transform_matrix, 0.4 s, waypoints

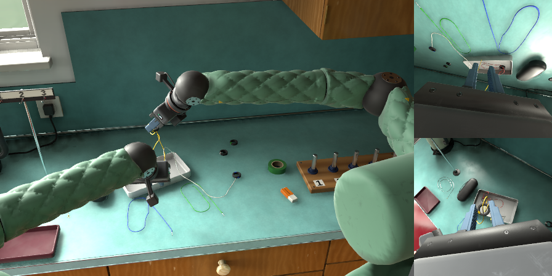R 835 244 243, 49 46 -74, 68 -73 1, 28. L 727 270 122, 54 -23 -81, 29 95 -8, 23. Camera -200 372 889, 80 -22 -56, -28 -96 -2
right matrix: 0.537 0.685 0.492 0.835 0.511 -0.729 0.457 0.244 0.671 0.006 -0.741 0.243; gripper: 0.028
left matrix: -0.788 0.291 0.543 0.727 0.193 0.954 -0.230 0.270 -0.585 -0.076 -0.808 0.122; gripper: 0.023

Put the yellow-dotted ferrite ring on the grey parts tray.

right matrix: 0.537 0.685 0.492 0.835 0.510 -0.728 0.457 0.244 0.672 0.006 -0.741 0.244; gripper: 0.000
left matrix: -0.645 0.240 0.725 0.763 0.052 0.961 -0.272 0.248 -0.762 -0.138 -0.632 0.125
